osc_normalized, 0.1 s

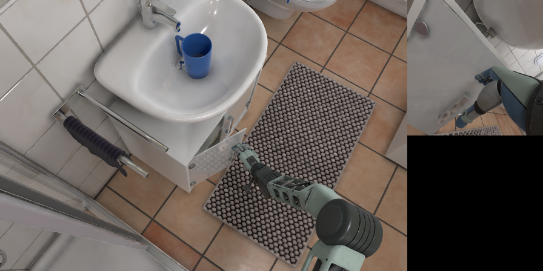R 645 -681 464, 34 -16 -93, 83 -41 38, 81, tips 13 -10 103, 18 89 104, 3 90 105, -11 90 102, -24 88 86. Camera 561 -256 1746, 19 -31 -93, -83 -56 2

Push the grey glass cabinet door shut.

[0.063, -0.041, -0.001, 0.000, 0.000, 0.000, -1.00, 0.000, 0.000, 0.000, 0.000, 0.000, 0.000, 0.000, 0.000, 0.000, 0.000, 0.000, 0.000, 0.000, 0.000, 0.000]
